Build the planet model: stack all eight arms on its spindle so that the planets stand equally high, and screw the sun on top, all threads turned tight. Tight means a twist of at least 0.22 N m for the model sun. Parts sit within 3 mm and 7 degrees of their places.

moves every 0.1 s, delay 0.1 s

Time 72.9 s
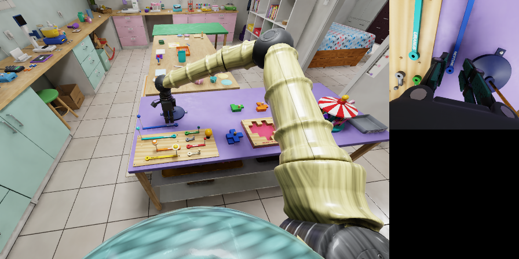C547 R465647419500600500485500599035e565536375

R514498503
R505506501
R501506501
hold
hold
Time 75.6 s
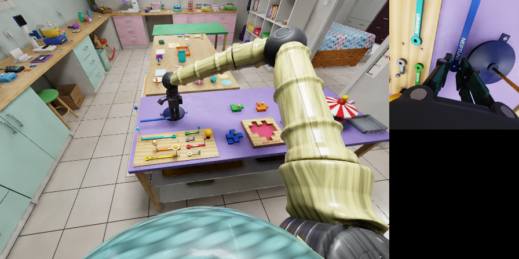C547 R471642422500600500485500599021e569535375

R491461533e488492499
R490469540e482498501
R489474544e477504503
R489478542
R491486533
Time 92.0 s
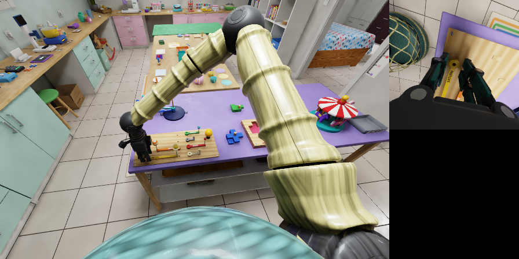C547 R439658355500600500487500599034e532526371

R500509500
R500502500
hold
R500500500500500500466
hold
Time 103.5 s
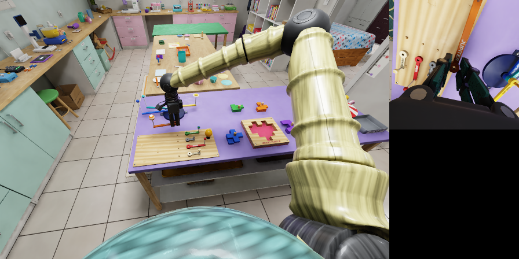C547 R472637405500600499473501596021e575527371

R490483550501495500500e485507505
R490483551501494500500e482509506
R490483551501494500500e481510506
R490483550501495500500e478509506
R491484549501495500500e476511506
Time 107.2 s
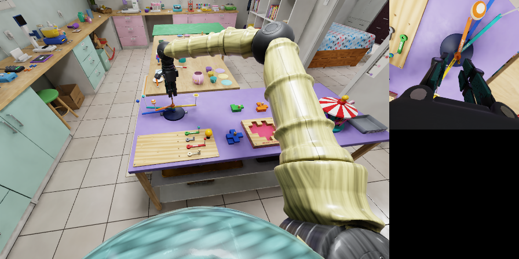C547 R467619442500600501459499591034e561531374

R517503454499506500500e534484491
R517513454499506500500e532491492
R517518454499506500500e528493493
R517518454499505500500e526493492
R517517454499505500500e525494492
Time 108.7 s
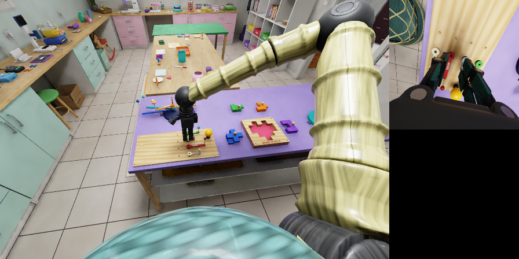C547 R492642376500600501486499599034e594522364

R500508498e498504502
R500503499e499503501
hold
hold
R500511499
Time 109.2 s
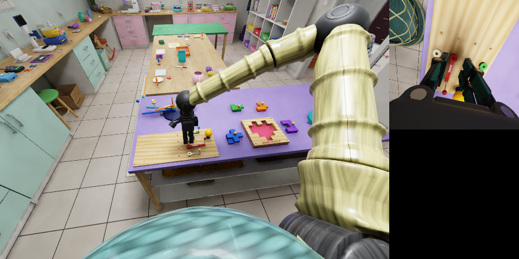C547 R492644375500600500486500599034e593523365

R500522498
R500528498e491513508
R499527498e492517509
R500524498
R500518500
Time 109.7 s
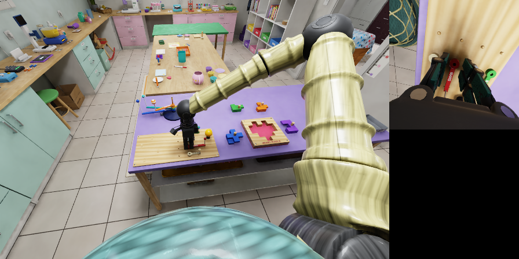C547 R492658374500600500486500599034e589530369

R500509500
hold
hold
R499499500500500500466
R499500500
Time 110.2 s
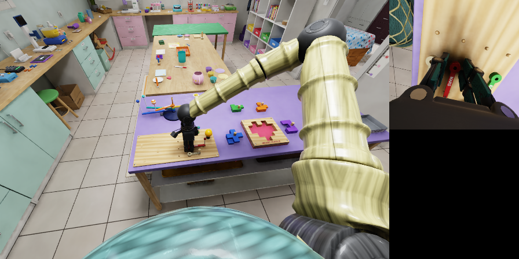C547 R492660374500600500486500599033e588531369

hold
R500500499
hold
hold
R500487500
R499474502e507487493
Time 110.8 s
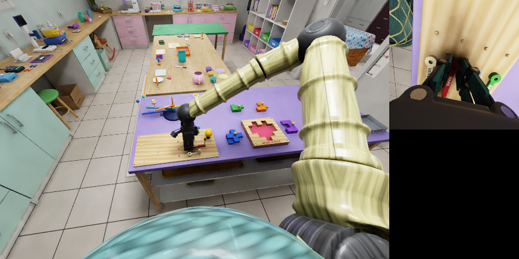C547 R492658374500600500486500599021e589530368

R495465513500498500500e506485492
R490464526500497499500e501488495
R485470539500496499500e494494500
R482479546500495500500e487500504
R481484549500494500500e484503506
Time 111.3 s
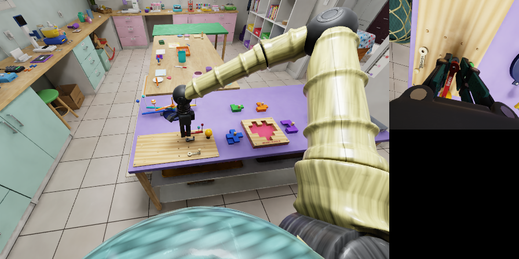C547 R486642390500600499480501598021e588525367

R481483550501494500500e482505507
R481483550501494500500e481505507
R482483549501494500500e479505507
R482484549501494500500e477507508
R481483549501495500500e475507508
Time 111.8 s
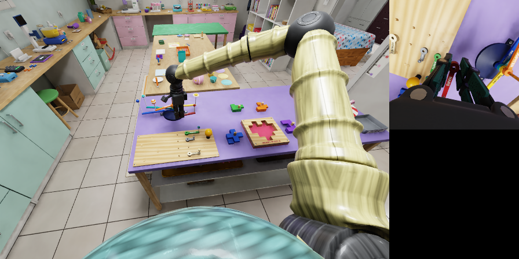C547 R476633416500600499469501595021e577529371

R481483549501495500500e473509508
R481483549501494500500e470509507
R482484548501494500500e469511507
R482485546501495500500
R486491536502496500500
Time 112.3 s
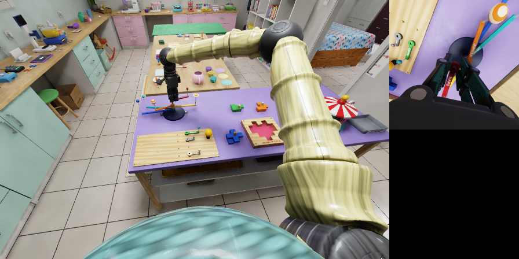C547 R467624442500600499460501592021e560535375

R491498523
R496502512
R499504504501499500500
R500504500
R500501499500500500500
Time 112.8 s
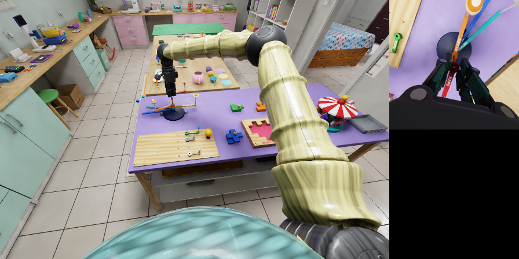C547 R464625449500600500457500590021e555537376

R500500499
hold
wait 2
R500506499
R500513499
R500517500e500511503
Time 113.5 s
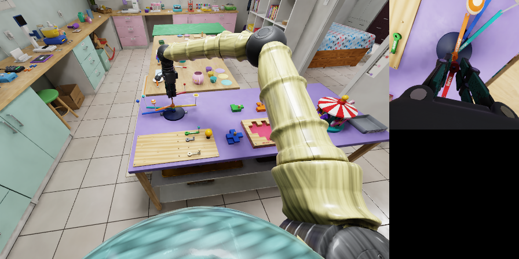C547 R464628449500600500458500591021e555538377

R499518500
R500526499
R500530499
R500526499
R500516499500500500513
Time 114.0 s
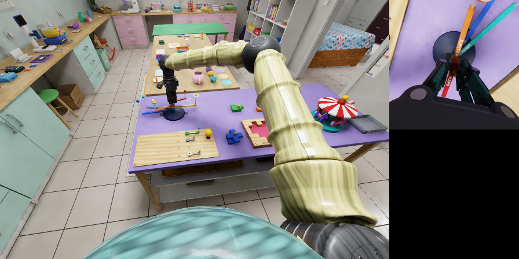C547 R464641449500600500458500591021e554544378

R500507499
hold
hold
hold
hold
R499488500e504498499
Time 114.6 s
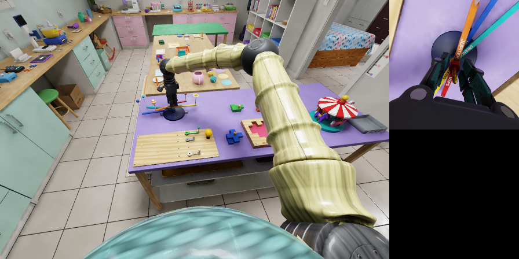C547 R464642449500600500458500591034e553545378

R500476499
R502463496
R504457491
R510464479500503500500e522474492
R516479466499506500500e532478491
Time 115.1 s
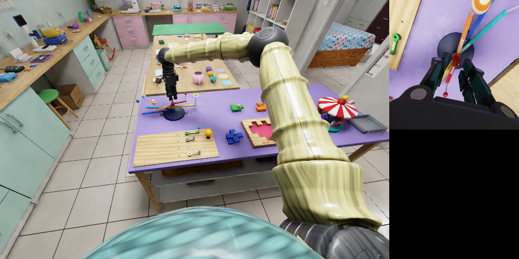C547 R467625444500600501459499591034e560535376

R521498460499508500500e535483491
R522512457499508500500e534488492
R521520456499508500500e531493493
R521521456499508500500e529493492
R521520457499508500500e527495492
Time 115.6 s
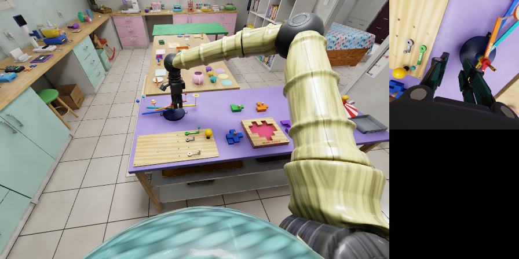C547 R478630422500600501473499596034e577528371

R521520457499507500500e525497493
R520520458500507500500e523497493
R519520461499507499500e519498494
R513519472499505500500e512502497
R507517485e505505500
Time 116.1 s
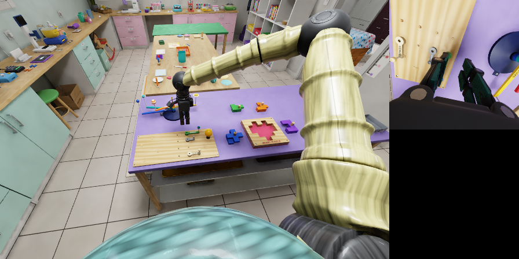C547 R487640402500600501485499599034e588527368

R502513494e500505502
R500508498e498504502
Re498502501
R500501500
hold
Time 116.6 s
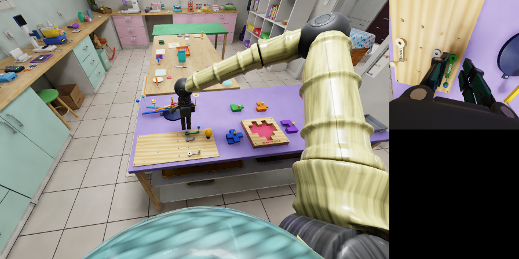C547 R488644400500600500485500599034e588528368

hold
R500511499
R500522498
R500528498e494514507
R500528498500501500500e495516507
R501524498e494514506
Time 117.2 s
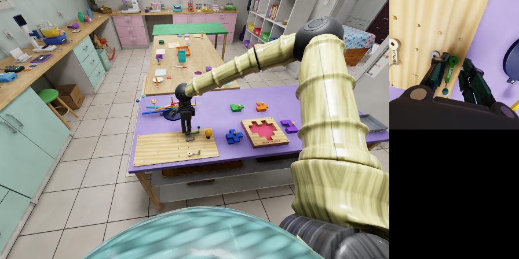C547 R488654399500600500485500599034e586533371

R500517499e495510504
R500508500
R500503500
hold
R500500499500500500466
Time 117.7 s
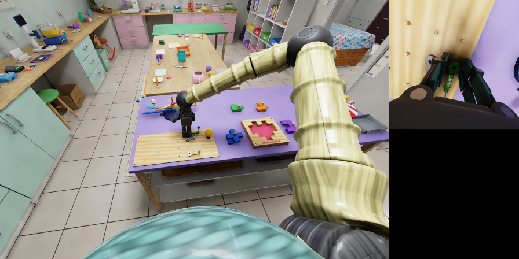C547 R488660399500600500486500599034e584536372

hold
R500499500
hold
hold
hold
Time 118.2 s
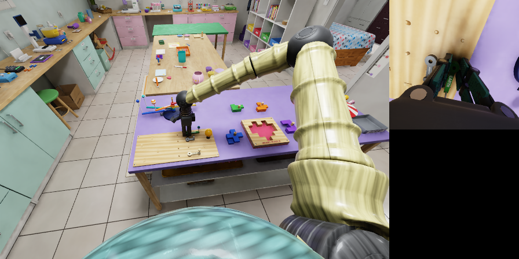C547 R489660399500600500486500599021e585536372

R499489500
R498477502500499500500
R494467510500496500500e501488496
R490464520500493499500e498489497
R486463528500491499500e493492499
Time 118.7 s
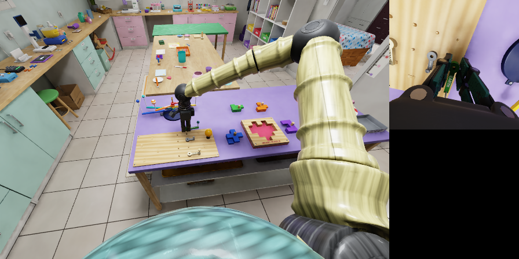C547 R486648404500600500481500598021e585531370

R484464531500490500500e489494501
R484464532500489500500e487493501
R484464533501489500500e485495502
R483467535501488500500e482497503
R481471536500487500500e478501505
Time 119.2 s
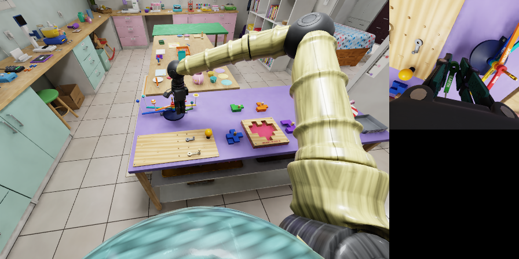C547 R478629421500600500461500592021e578528371

R479479540500487500500e473506507
R478487543501486500500e469512509
R478494544501486500500e467516509
R480499541501487500500e466518509
R485503531501490500500
